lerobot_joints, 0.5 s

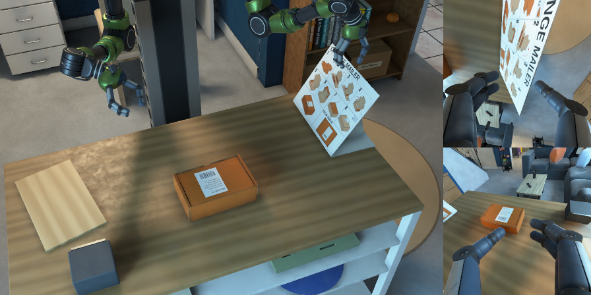R joints 33 -7 121 75 -108 40, 501 -253 288, 80 36 -49, 40 -92 -2, 41, tips 0 -29 145, 12 29 147, -12 29 147. L joints 30 22 106 -27 -102 -126, 524 507 289, 17 -8 -98, -4 99 -9, 58, tips 0 38 145, 12 -37 146, -12 -37 147. Torso joints 725. Base. Camera 1705 -360 1241, -68 22 -70, 33 94 -2
{"right_j1.pos": 33.5, "right_j2.pos": -6.6, "right_j3.pos": 120.7, "right_j4.pos": 74.6, "right_j5.pos": -108.3, "right_j6.pos": 39.9, "right_grip.pos": 32, "right_thumb_x.pos": 0.0, "right_thumb_y.pos": -28.9, "right_thumb_z.pos": 145.3, "right_index_x.pos": 11.5, "right_index_y.pos": 29.0, "right_index_z.pos": 146.5, "right_middle_x.pos": -11.5, "right_middle_y.pos": 29.0, "right_middle_z.pos": 146.5, "left_j1.pos": 29.9, "left_j2.pos": 22.2, "left_j3.pos": 105.9, "left_j4.pos": -27.3, "left_j5.pos": -101.8, "left_j6.pos": -125.6, "left_grip.pos": 46, "left_thumb_x.pos": 0.0, "left_thumb_y.pos": 38.3, "left_thumb_z.pos": 145.5, "left_index_x.pos": 11.5, "left_index_y.pos": -37.1, "left_index_z.pos": 146.3, "left_middle_x.pos": -11.5, "left_middle_y.pos": -37.4, "left_middle_z.pos": 146.7, "t1.pos": 724.7, "forward.pos": 0.0, "left.pos": 0.0, "turn_left.pos": 0.0}

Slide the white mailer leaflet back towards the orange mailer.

{"right_j1.pos": 34.7, "right_j2.pos": -4.9, "right_j3.pos": 122.3, "right_j4.pos": 74.5, "right_j5.pos": -111.7, "right_j6.pos": 41.9, "right_grip.pos": 23, "right_thumb_x.pos": 0.0, "right_thumb_y.pos": -23.3, "right_thumb_z.pos": 144.7, "right_index_x.pos": 11.5, "right_index_y.pos": 23.6, "right_index_z.pos": 146.0, "right_middle_x.pos": -11.5, "right_middle_y.pos": 23.5, "right_middle_z.pos": 146.0, "left_j1.pos": 28.6, "left_j2.pos": 25.3, "left_j3.pos": 101.2, "left_j4.pos": -34.4, "left_j5.pos": -100.8, "left_j6.pos": -135.5, "left_grip.pos": 47, "left_thumb_x.pos": 0.0, "left_thumb_y.pos": 38.2, "left_thumb_z.pos": 145.5, "left_index_x.pos": 11.5, "left_index_y.pos": -37.2, "left_index_z.pos": 146.4, "left_middle_x.pos": -11.5, "left_middle_y.pos": -38.0, "left_middle_z.pos": 146.8, "t1.pos": 724.8, "forward.pos": -0.1, "left.pos": 0.0, "turn_left.pos": 0.0}
